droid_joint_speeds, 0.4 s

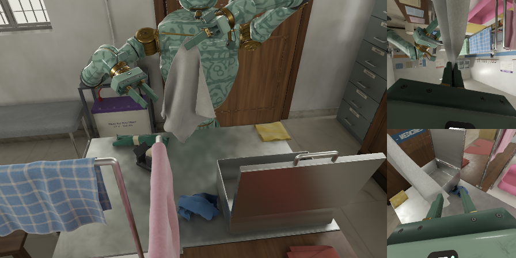R joints 71 50 -36 106 108 -76 9, 585 -181 341, 54 68 -50, 81 -59 7, 40. L joints 147 25 -116 94 151 -23 156, 548 -49 504, 44 -82 -38, 90 36 26, 2. Torso joints 291. Base. Camera 1332 -43 769, -81 0 -59, 2 100 -3

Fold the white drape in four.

[-0.55, 0.42, 0.31, 0.24, 0.49, 0.19, -0.55, 0.51, 0.10, -0.11, -0.11, -0.07, 0.15, -0.03, 0.25, 0.97, 0.001, 0.000, 0.000, 0.000]
